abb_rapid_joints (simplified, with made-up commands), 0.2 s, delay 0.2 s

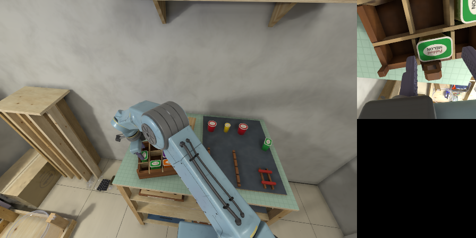R joints -49 53 3 75 -37 72 115, 466 439 110, 6 -25 -97, -97 -26 0, 58. Torso joints 546. Camera 22 196 739, 73 10 -68, 13 -99 0
MoveAbsJ [-49.2,53.5,3.2,75.2,-36.5,72.3,115.4], v10, fine, tool0;
g_MoveTo 58.2;
Set_torso [545.6];

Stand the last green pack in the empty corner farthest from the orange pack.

MoveAbsJ [-41.0,44.6,6.2,87.6,-37.3,65.6,109.3], v300, fine, tool0;
